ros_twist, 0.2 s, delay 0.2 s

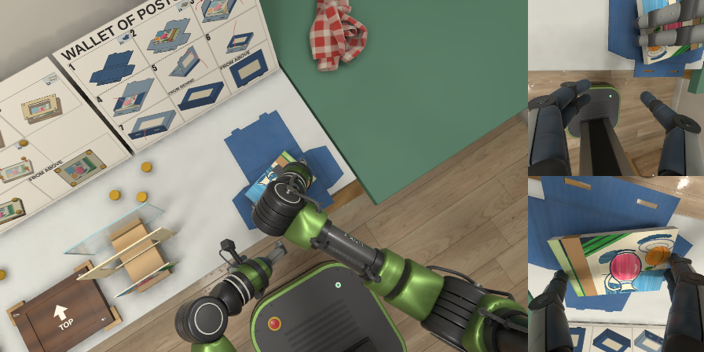R 499 -71 40, 16 7 -98, -32 95 2, 126, tips 0 -77 144, 12 77 146, -12 76 146. L 383 47 61, 19 -32 -93, -4 -95 32, 69, tips 0 44 146, 12 -43 147, -12 -43 147. Base. Camera 386 35 944, 17 -9 -98, -50 -87 0

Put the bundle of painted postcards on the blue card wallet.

right_twist: {linear: {x: -0.006, y: -0.018, z: -0.001}, angular: {x: 0.01, y: -0.01, z: -0.51}}
right_gripper: {position: 0.121}
right_thumb: {thumb_x: 0.000, thumb_y: 0.000, thumb_z: 0.000}
right_index: {index_x: 0.000, index_y: 0.000, index_z: 0.000}
right_middle: {middle_x: 0.000, middle_y: 0.000, middle_z: 0.000}
left_twist: {linear: {x: 0.036, y: -0.006, z: -0.018}, angular: {x: 0.01, y: 0.08, z: -0.03}}
left_gripper: {position: 0.070}
left_thumb: {thumb_x: 0.000, thumb_y: 0.000, thumb_z: 0.000}
left_index: {index_x: 0.000, index_y: 0.000, index_z: 0.000}
left_middle: {middle_x: 0.000, middle_y: 0.000, middle_z: 0.000}
cmd_vel: {linear: {x: 0.000, y: 0.000}, angular: {z: 0.00}}
